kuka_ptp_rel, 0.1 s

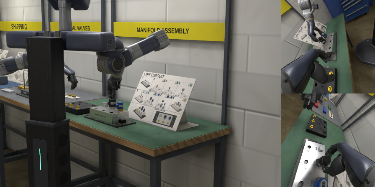R joints 21 107 -112 99 78 -36 43, 479 26 145, 0 -1 -100, 70 71 -1, 37, tips 15 21 124, 24 73 125, 7 73 125, -10 41 65, -22 40 59. L joints 73 80 -78 87 114 -88 -69, 433 307 180, 0 0 -100, -12 99 0, 50, tips 15 -14 125, 24 -79 125, 7 -79 125, -10 -40 66, -22 -39 60. Torso joints 663. Base. Camera -1443 -1138 571, 88 45 -18, 45 -89 0

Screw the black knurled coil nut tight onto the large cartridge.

R: PTP_REL {A1 1.38, A2 -2.92, A3 2.37, A4 -2.25, A5 7.36, A6 -0.91, A7 -15.34}
R: GRIP(36.4)
L: GRIP(50.2)
